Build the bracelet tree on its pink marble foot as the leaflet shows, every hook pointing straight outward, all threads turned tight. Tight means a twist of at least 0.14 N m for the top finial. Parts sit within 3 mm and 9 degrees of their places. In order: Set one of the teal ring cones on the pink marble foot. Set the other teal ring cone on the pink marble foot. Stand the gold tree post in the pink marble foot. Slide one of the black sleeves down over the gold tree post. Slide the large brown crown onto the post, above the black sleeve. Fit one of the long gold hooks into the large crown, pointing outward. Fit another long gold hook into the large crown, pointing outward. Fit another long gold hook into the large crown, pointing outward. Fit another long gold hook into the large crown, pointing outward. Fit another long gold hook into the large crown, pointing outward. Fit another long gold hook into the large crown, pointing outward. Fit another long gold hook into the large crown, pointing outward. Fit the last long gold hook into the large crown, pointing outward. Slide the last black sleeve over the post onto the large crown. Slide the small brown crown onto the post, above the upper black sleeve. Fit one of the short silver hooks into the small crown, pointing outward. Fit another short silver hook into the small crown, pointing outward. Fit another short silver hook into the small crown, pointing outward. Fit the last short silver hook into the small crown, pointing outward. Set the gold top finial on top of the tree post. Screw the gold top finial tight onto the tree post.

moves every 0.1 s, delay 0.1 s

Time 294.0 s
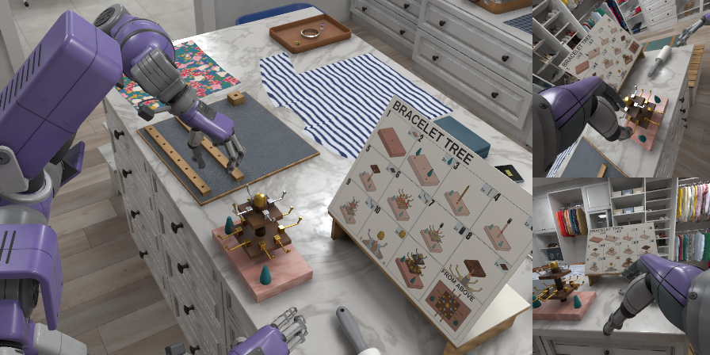C540 R498714405509564576588459524096t515488623i521606624m504606625r487607622e409710327 L474684483500600501401500516042t516481624i524425625m506424625r490460566e418646555

done
